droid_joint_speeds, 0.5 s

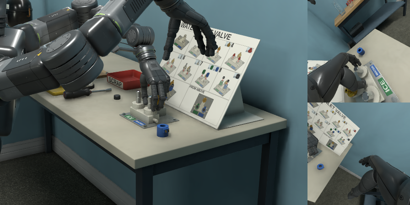R joints 125 48 -81 89 -85 84 -158, 541 -220 282, 0 0 -100, 92 38 0, 96, tips 15 -12 123, 21 106 124, 4 106 125, -13 107 122, -28 104 102. L joints 116 38 -107 102 111 -46 -11, 495 56 58, -3 0 -100, -37 93 1, 48, tips 15 -15 124, 24 -78 125, 6 -78 125, -10 -40 66, -22 -39 60. Torso joints 196. Camera 261 -1452 564, 15 94 -31, 99 -16 1

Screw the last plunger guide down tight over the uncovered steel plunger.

[0.00, 0.00, 0.00, 0.00, 0.00, 0.00, 0.00, 0.00, 0.000, 0.000, 0.000, 0.000, 0.000, 0.000, 0.000, 0.000, 0.000, 0.000, 0.000, 0.000, 0.000, 0.000, 0.000, 0.00, 0.00, -0.07, 0.06, -0.05, 0.08, 0.05, 0.50, 0.000, 0.000, 0.000, 0.000, 0.000, 0.000, 0.000, 0.000, 0.000, 0.000, 0.000, 0.000, 0.000, 0.000, 0.000, 0.001]
